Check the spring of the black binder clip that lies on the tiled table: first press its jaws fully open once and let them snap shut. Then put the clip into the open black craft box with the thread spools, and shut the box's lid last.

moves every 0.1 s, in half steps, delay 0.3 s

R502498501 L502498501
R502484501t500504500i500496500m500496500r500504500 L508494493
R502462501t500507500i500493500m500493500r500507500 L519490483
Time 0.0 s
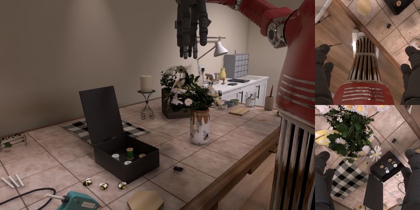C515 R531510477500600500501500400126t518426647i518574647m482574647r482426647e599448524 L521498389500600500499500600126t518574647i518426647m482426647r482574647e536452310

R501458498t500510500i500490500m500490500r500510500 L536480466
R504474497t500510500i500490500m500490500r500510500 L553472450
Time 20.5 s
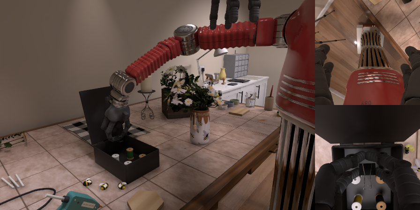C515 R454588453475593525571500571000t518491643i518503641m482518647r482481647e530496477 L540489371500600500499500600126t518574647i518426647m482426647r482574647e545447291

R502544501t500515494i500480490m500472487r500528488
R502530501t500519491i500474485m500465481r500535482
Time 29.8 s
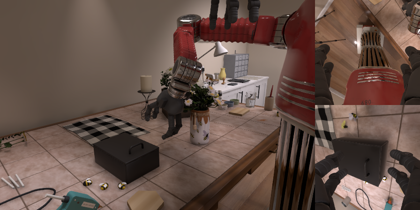C515 R501567431464587535562550439079t518452647i518548647m482547647r482452647e534481484 L540489371500600500499500600126t518574647i518426647m482426647r482574647e545447291

hold
hold
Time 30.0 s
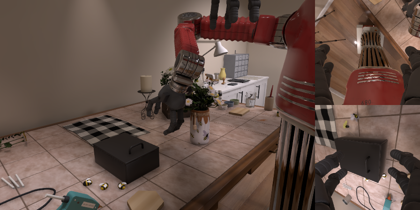C515 R502565430464586535562550439080t518452647i518548647m482547647r482452646e534481484 L540488371500600500499500600126t518574647i518426647m482426647r482574647e545447291

R503496499
hold
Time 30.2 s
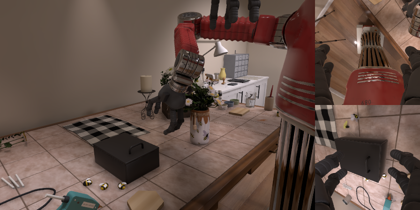C515 R502565431464586535562550439080t518452647i518548647m482547647r482452646e534481484 L540489371500600500499500600126t518574647i518426647m482426647r482574647e545447291

hold
hold
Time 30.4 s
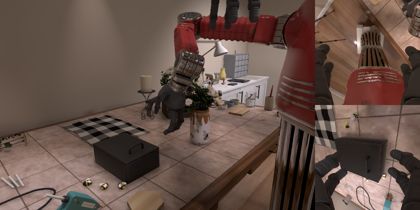C515 R502565430464586535562550439080t518452647i518548647m482547647r482452646e534481484 L540489371500600500499500600126t518574647i518426647m482426647r482574647e545447291

hold
hold
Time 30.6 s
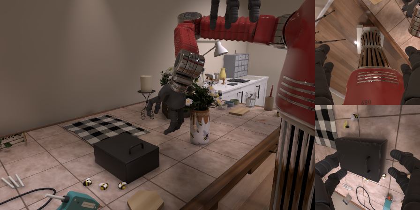C515 R502565430464586535562550439080t518452647i518548647m482547647r482452646e534481484 L540489371500600500499500600126t518574647i518426647m482426647r482574647e545447291

hold
hold
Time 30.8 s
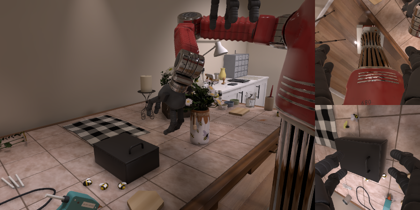C515 R502565430464586535562550439080t518452647i518548647m482547647r482452646e534481484 L540489371500600500499500600126t518574647i518426647m482426647r482574647e545447291

hold
hold
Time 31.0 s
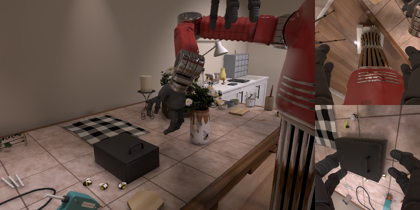C515 R502565430464586535562550439080t518452647i518548647m482547647r482452646e534481484 L540489371500600500499500600126t518574647i518426647m482426647r482574647e545447291

done
